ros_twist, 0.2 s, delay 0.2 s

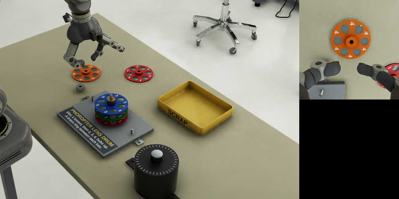R 502 61 72, 8 -1 -100, 99 -11 8, 29, tips 0 -27 158, 30 122 159, 0 24 161, -30 123 159. Camera -417 -1040 1043, 59 52 -62, 68 -73 3

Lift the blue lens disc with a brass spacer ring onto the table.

twist: {linear: {x: -0.089, y: -0.202, z: 0.073}, angular: {x: 0.00, y: 0.00, z: 0.00}}
gripper: {position: 0.029}
thumb: {thumb_x: 0.000, thumb_y: 0.000, thumb_z: 0.000}
index: {index_x: 0.000, index_y: 0.000, index_z: 0.000}
middle: {middle_x: 0.000, middle_y: 0.000, middle_z: 0.000}
ring: {ring_x: 0.000, ring_y: 0.000, ring_z: 0.000}
